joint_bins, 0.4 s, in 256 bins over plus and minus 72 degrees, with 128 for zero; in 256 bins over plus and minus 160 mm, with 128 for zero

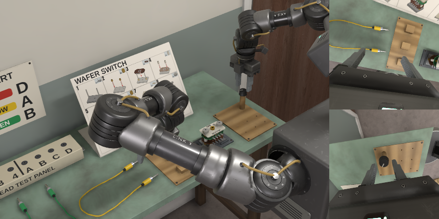R joints 113 16 -128 74 -65 29 52, 628 -223 116, 0 1 -100, -100 -9 0, 43. L joints 119 40 -119 127 -68 -12 -5, 520 272 130, 41 1 -91, 3 -100 0, 100. Torso joints 670. Base. Camera -419 842 1120, 67 -44 -60, -58 -81 -6

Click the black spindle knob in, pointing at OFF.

125 128 128 127 129 126 128 101 128 128 128 128 128 128 128 232 128 128 128 128
